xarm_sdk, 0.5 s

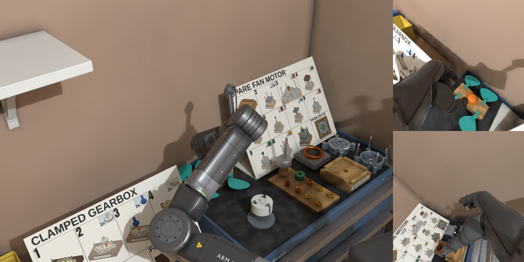R 330 -308 376, 83 35 -43, 38 -93 -1, 96, tips 15 -12 123, 21 106 124, 4 106 125, -13 107 122, -28 104 102. L 567 234 208, 62 -30 -72, -24 -95 19, 21, tips 15 -21 124, 16 -71 125, 6 -44 73, -10 -40 66, -21 -39 59. Base. Camera -369 597 886, 80 -28 -53, -35 -94 -3
right.set_servo_cartesian([329.8, -307.7, 376.3, -178.5, -64.4, 21.0])
right.set_gripper_position(850)
right.move_thumb(14.9, -12.0, 123.1)
right.move_index(21.1, 105.6, 124.2)
right.move_middle(3.9, 106.3, 125.3)
right.move_ring(-12.6, 106.7, 121.6)
right.move_little(-28.2, 104.4, 102.2)
left.set_servo_cartesian([567.2, 234.1, 208.2, 165.3, -41.5, -4.4])
left.set_gripper_position(188)
left.move_thumb(15.3, -21.3, 124.2)
left.move_index(15.7, -71.4, 125.0)
left.move_middle(6.0, -43.5, 73.4)
left.move_ring(-10.2, -40.3, 65.7)
left.move_little(-20.9, -39.2, 59.4)
base.move(0.0, 0.0, 0.0)

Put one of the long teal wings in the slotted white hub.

right.set_servo_cartesian([330.1, -307.8, 376.3, -178.5, -64.4, 21.0])
left.set_servo_cartesian([621.4, 248.3, 159.7, 173.3, -29.4, 9.2])
left.set_gripper_position(183)
left.move_thumb(14.3, -21.3, 124.2)
left.move_index(15.3, -71.3, 125.0)
left.move_middle(6.0, -43.5, 74.4)
left.move_ring(-10.2, -40.3, 66.7)
left.move_little(-21.4, -39.3, 59.9)
base.move(0.1, -0.1, 0.0)
